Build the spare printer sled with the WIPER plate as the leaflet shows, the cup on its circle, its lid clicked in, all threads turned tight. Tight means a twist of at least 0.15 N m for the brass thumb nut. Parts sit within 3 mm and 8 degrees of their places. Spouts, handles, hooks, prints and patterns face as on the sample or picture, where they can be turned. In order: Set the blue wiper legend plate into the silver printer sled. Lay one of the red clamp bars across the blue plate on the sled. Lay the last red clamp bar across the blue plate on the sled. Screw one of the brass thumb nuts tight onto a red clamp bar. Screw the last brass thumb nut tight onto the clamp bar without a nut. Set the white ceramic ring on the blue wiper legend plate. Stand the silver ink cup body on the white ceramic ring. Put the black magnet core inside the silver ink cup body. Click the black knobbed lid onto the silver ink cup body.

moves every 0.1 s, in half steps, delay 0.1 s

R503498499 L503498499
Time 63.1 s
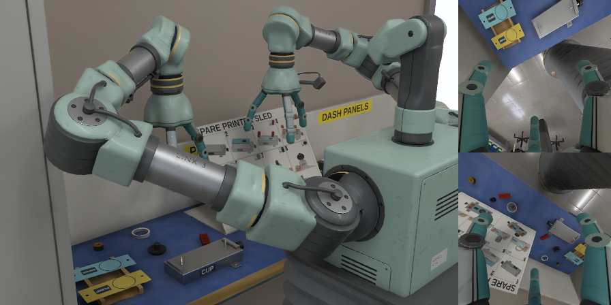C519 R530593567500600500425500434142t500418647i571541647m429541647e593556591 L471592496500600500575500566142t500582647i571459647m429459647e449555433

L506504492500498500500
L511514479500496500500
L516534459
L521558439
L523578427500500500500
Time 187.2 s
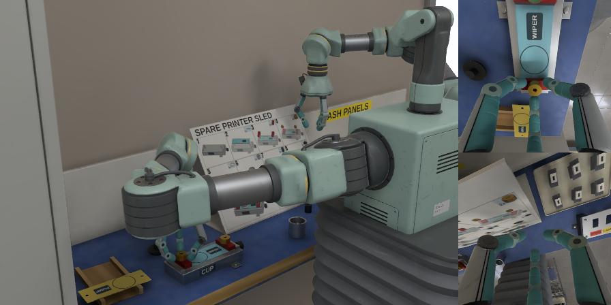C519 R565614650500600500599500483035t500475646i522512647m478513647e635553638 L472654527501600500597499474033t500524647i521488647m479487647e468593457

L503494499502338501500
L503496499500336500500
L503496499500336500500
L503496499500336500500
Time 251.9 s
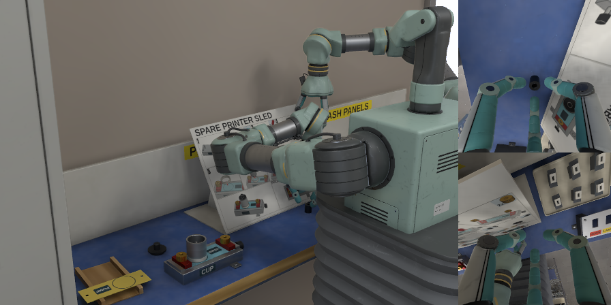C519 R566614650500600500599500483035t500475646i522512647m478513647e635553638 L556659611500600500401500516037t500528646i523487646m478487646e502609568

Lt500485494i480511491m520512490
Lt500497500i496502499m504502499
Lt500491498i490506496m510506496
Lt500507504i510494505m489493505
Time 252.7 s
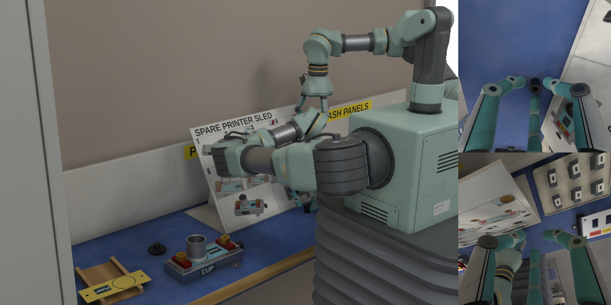C519 R566614650500600500599500483035t500475646i522512647m478513647e635553638 L556662611500600500401500516033t500524647i521488647m478487647e502611567

Lt500496501i495503500m505503500
Lt500498501
Lt500496500i496502500m503502500
Lt500499500i499501500m501501500
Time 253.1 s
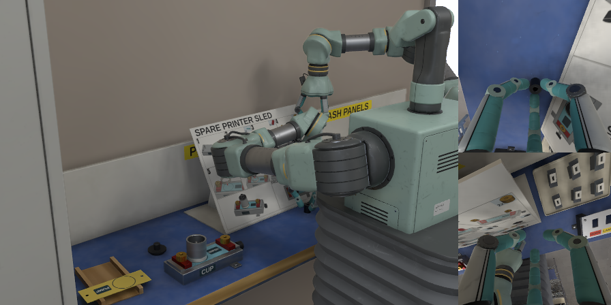C519 R566614650500600500599500483035t500475646i522512647m478513647e635553638 L556662611500600500401500516021t500519647i516491647m484491647e502611567

Lt500496499i495503498m505503498
Lt500493497i491505495m509505495
Lt500495498i494504497m506503497
L497494496t500495498i494504497m505503497
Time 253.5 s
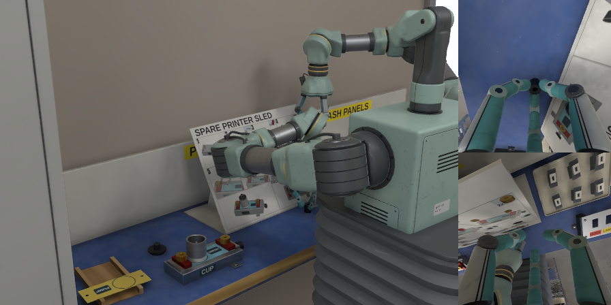C519 R566614650500600500599500483035t500475646i522512647m478513647e635553638 L556662611500600500401500516016t500517646i513492646m487492646e502611567

L494476490i494504497
L485456481m506503497
L459440457t500494497i493504496
L432434430m506504497
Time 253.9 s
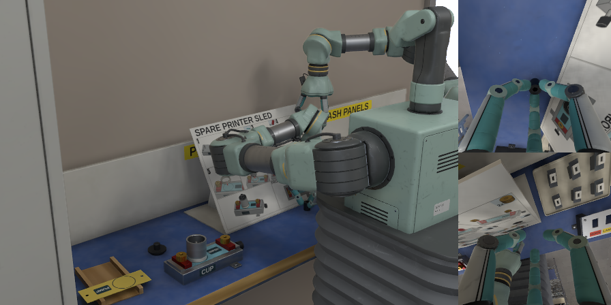C519 R566614650500600500599500483035t500475646i522512647m478513647e635553638 L555659610500600500401500516016t500517646i513492646m487492645e501609567

L405436404i493505496
L389438387
L381444376i492506496m507504497
L376450372t500493497i491506495m508505496
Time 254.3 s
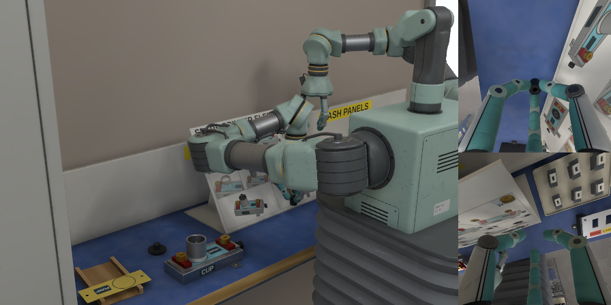C519 R565614650500600500599500483035t500475646i522512647m478513647e635553638 L542650597500600501401500516016t500517646i513492646m487493645e489604558

L374456371m509505496
L373460370t500492497
L373464368
L373466368
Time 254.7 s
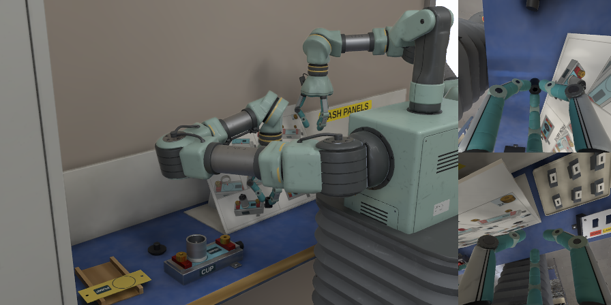C519 R565614650500600500599500483035t500475646i522512647m478513647e635553638 L523643579500600501401500516015t500517646i513492646m487493646e472599538

L373470368
L373472370
L373478368
L375482369
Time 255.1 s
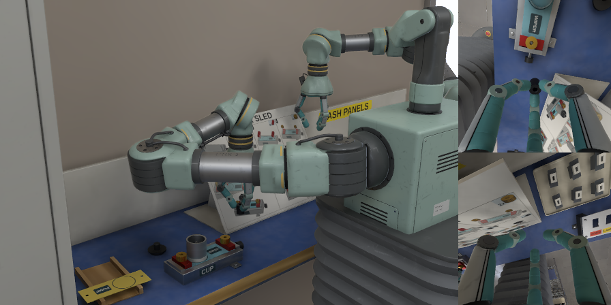C519 R565614650500600500599500483035t500475646i522512647m478513647e635553638 L504639560500600501401500516015t500517646i513492646m487493646e462594509

L380488373
L388494384
L408508405
L434518430
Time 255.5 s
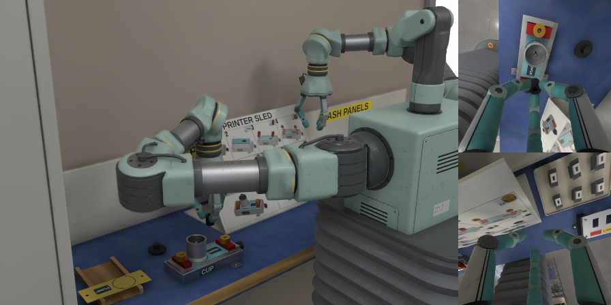C519 R565614650500600500599500483035t500475646i522512647m478513647e635553638 L484638540500600500401500516015t500517646i513492646m487493646e463591474

L462520459
hold
L495504493
hold
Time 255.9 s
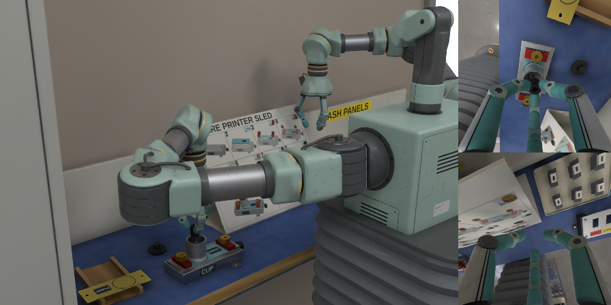C519 R565614650500600500599500483035t500475646i522512647m478513647e635553638 L479641535500600500401500516015t500517646i513492646m487493646e465591467

hold
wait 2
Lt500492496i492507495
hold
hold
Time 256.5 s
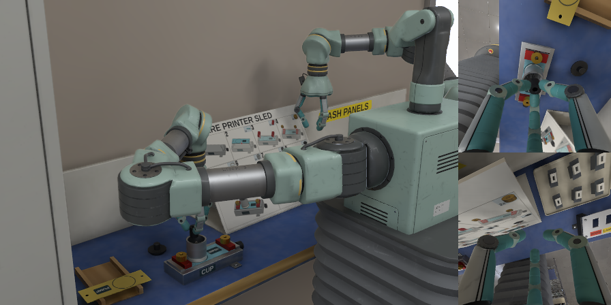C519 R565614650500600500599500483035t500475646i522512647m478513647e635553638 L479641534500600500401500516015t500517646i513492646m487493646e465591466

hold
hold
L506496501
hold
hold
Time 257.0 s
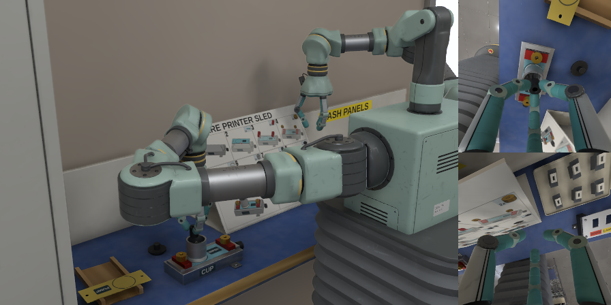C519 R565614650500600500599500483035t500475646i522512647m478513647e635553638 L479641535500600500401500516015t500517646i513493646m487493646e465591466

hold
L504498502
hold
hold
L503496499
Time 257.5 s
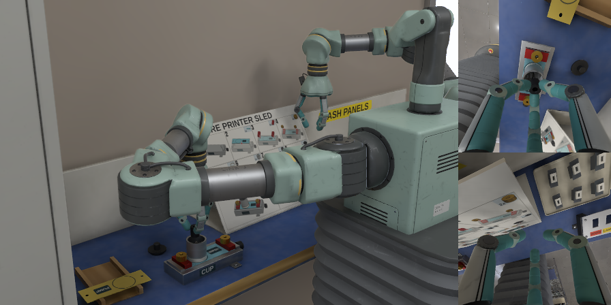C519 R565614650500600500599500483035t500475646i522512647m478513647e635553638 L480641535500600500401500516015t500517646i513493646m487493646e465591467

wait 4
L504498500
L505498498501502503500
L506500496501504503500
L507500495
L507502495501504503500
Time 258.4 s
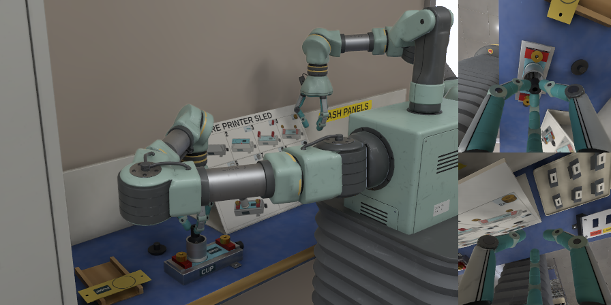C519 R565614650500600500599500483035t500475646i522512647m478513647e635553638 L480641535499600500401499516015t500517646i513493646m487493646e465591467

L506504496
L505508498
L503510499
L503510499
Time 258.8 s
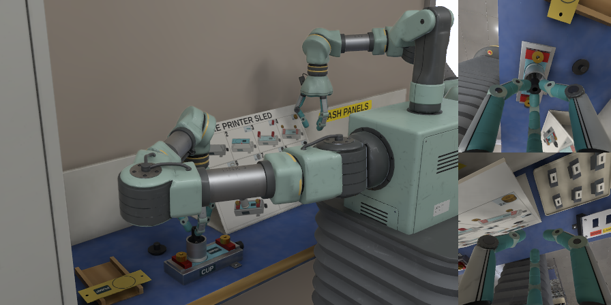C519 R565614650500600500599500483035t500475646i522512647m478513647e635553638 L480642534499600501402498518015t500517646i513493646m487493646e465592466

L503510499
L503510499
L503510499
L503508499
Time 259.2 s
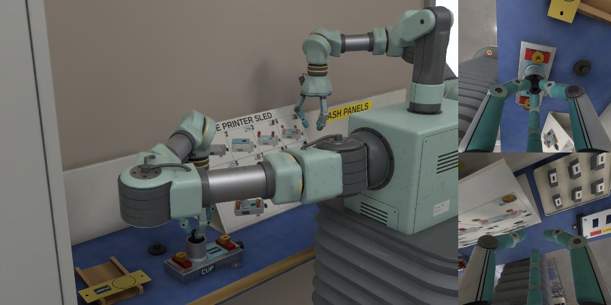C519 R565614650500600500599500483035t500475646i522512647m478513647e635553638 L480644534498600501402498518015t500517646i513493646m487493646e465592466

hold
hold
hold
hold
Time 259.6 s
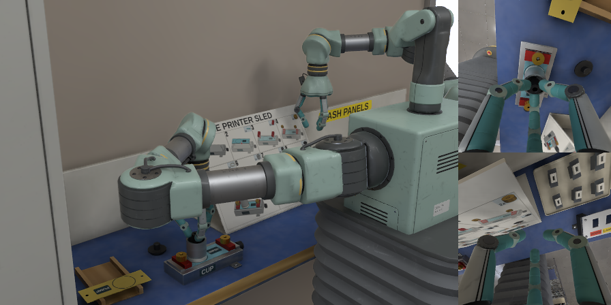C519 R565614650500600500599500483035t500475646i522512647m478513647e635553638 L480645534498600501402498518015t500517646i513493646m487493646e465593466

Lt500496498i496503498m504503498
Lt500501500i499500500m501500500
Lt500501500i501499500m499499500
Lt500502500i502499500m498499500
Lt500502500m498499500
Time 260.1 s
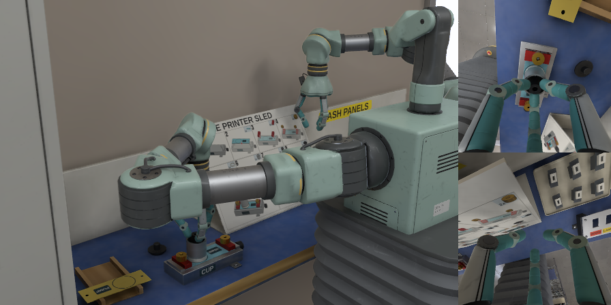C519 R565614650500600500599500483035t500475646i522512647m478513647e635553638 L480645534498600501402498518018t500519646i515492646m486492646e465593466

hold
Li502499500m497499500
Lm497499500
Li502499500
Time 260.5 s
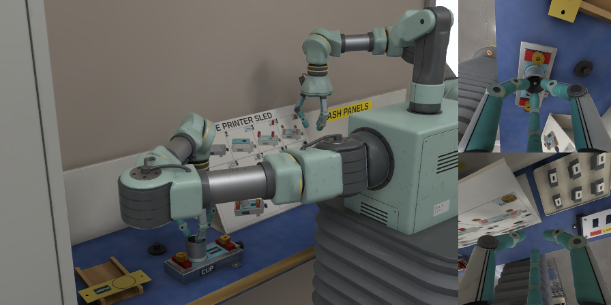C519 R565614650500600500599500483035t500475646i522512647m478513647e635553638 L480645534498600501402498518022t500520646i516491646m484491646e465593466

Lt500501500
Li501499500m499499500
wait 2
L498482504500502500500t500505500i505497500m496497500
L486468511500506500500t500508500i507496500m493496500
L459472529500516500500
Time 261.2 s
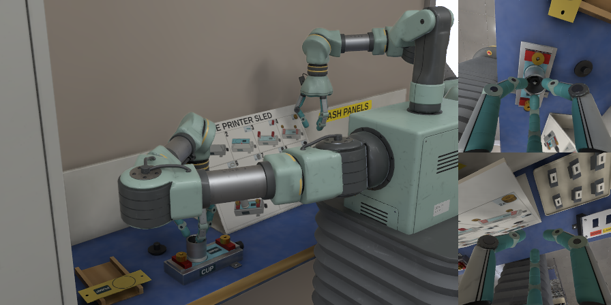C519 R565614650500600500599500483035t500475646i522512647m478513647e635553638 L480645534499600501402498518031t500524646i520488646m480488646e465593466

L431488549498522499500
L406514567498512499500
L393532581498498499500
L393544585500482500500
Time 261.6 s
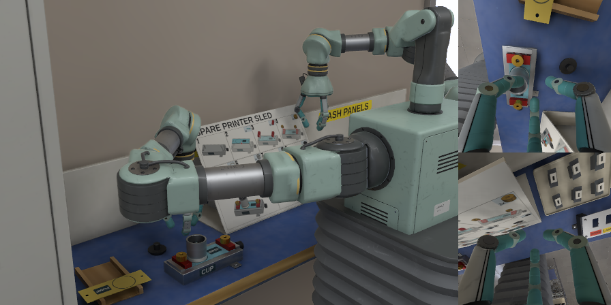C519 R565614650500600500599500483035t500475646i522512647m478513647e635553638 L470643541500600500403499526042t500529646i525486646m475486646e464592471

L406550581500476500500
L432554560500478500500
L458552539500484500500
L479538519
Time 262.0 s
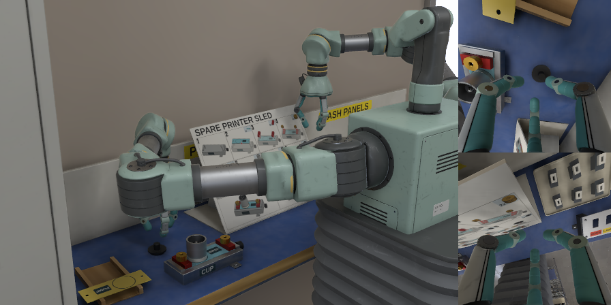C519 R565614650500600500599500483035t500475646i522512647m478513647e635553638 L456652553501600499401501515042t500529646i525486646m475486646e461596483

L494522508
hold
hold
hold
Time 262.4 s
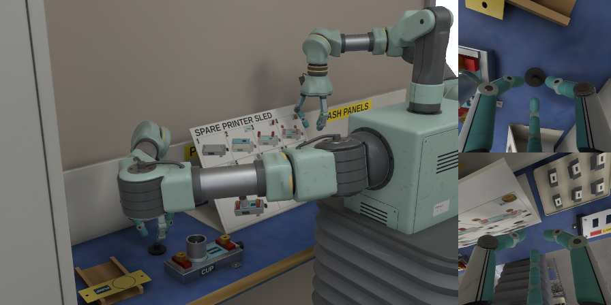C519 R565614650500600500599500483035t500475646i522512647m478513647e635553638 L455655554501600500401501513042t500529646i525486646m475486646e461598484

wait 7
L501512498501502503500t500496500i496502500m503502500
L500528500501504503500
L501540498t500496500m503502500
L502542501t500499500i499501500
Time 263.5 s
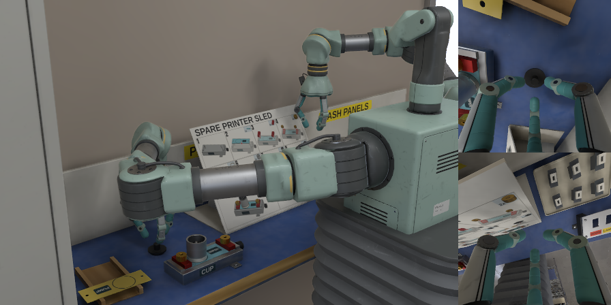C519 R565614650500600500599500483035t500475646i522512647m478513647e635553638 L454656555500600500401500514037t500526646i523487646m477487646e461598484

L503532499t500496499i495503498m505503498
Lt500499500i499501500m501500500
Lt500497499i495503499m504502499
Lt500501500i500500501m500500501
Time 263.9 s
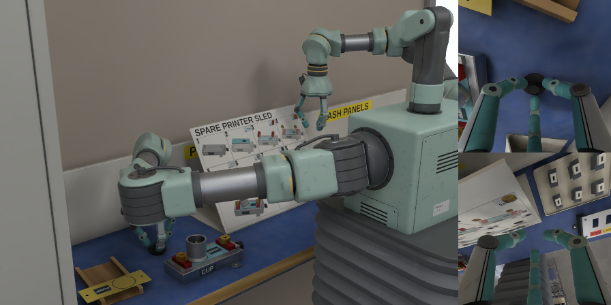C519 R565614650500600500599500483035t500475646i522512647m478513647e635553638 L454662555500600500401500515029t500523646i519489645m480489645e462601484

Lt500497499i496502499m504502499
Lt500500501i500500501m500500501
Lt500499501i498501501m501501501
Lt500491501i493504501m508505501
Lt500489500i496502500
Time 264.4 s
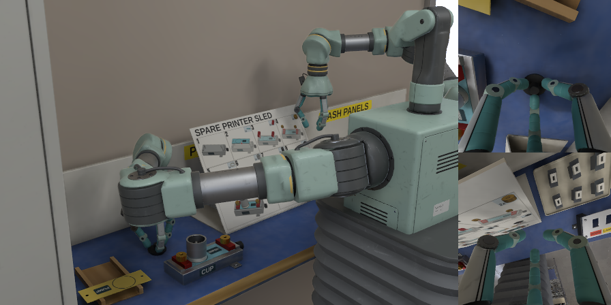C519 R565614650500600500599500483035t500475646i522512647m478513647e635553638 L454663555499600500401499515025t500522646i517490647m482490646e462601484

Lt500495500i495503500m505503500
Li498501499
Lt500493496i488507494m511506494
Lt500484492i480512487m520511487
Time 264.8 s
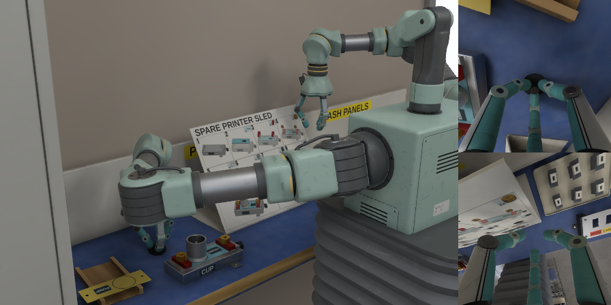C519 R565614650500600500599500483035t500475646i522512647m478513647e635553638 L454663555499600500401499515014t500515647i513493647m487493647e462601484

Lt500479488i475514481m525514481
L503494499
L505474498i475514482m524514482
L509450496
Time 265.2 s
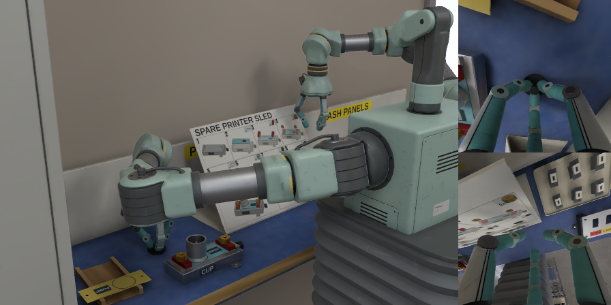C519 R565614650500600500599500483035t500475646i522512647m478513647e635553638 L454662555499600500401499515010t500513646i511493646m489494646e462601484

L526420479
L548400461500498500500
L577390440
L598392424
